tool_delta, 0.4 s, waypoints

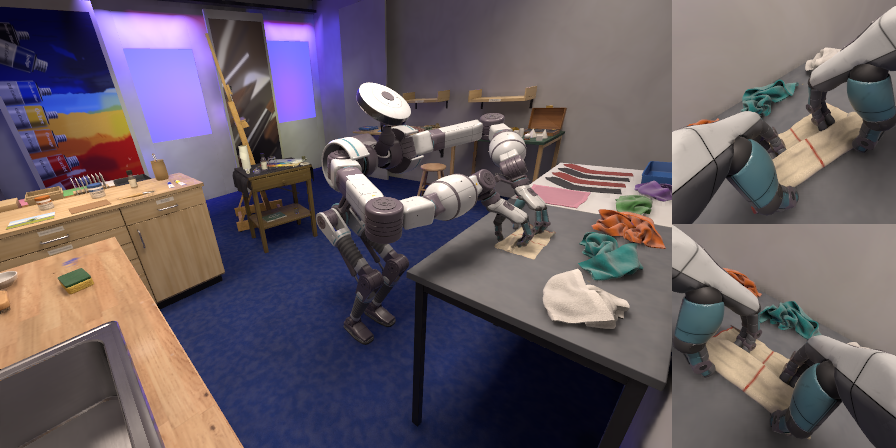R 618 581 1044, 11 99 9, 73 -2 -68, 49, tips 21 23 153, 30 93 155, 6 93 154. L 715 582 1123, -13 99 -7, -51 -1 86, 49, tips 21 -23 153, 30 -93 155, 6 -93 154. Base. Camera 1407, -3 41 91, 100 8 0

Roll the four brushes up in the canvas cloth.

R502503484499500500501t500500500i500500501m500500501 L502498484500500500501t500500500i500500500m500500500
